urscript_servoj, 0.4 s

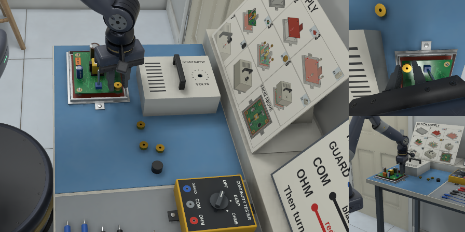R joints 2 37 87 0 56 -124, 516 -14 38, 0 0 -100, -85 -53 0, 26. Torso joints 460. Base. Camera 654 -847 886, 1 67 -74, 98 12 13
servoj([0.0341, 0.6379, 1.5220, 0.0046, 0.9814, -2.1625])
rq_move(194)
set_torso([0.460])
set_base([0.000, 0.000, 0.0000])

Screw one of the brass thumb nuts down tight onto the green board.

servoj([0.0351, 0.6386, 1.5222, 0.0045, 0.9837, -2.9216])
rq_move(254)
set_base([0.000, 0.000, -0.0001])
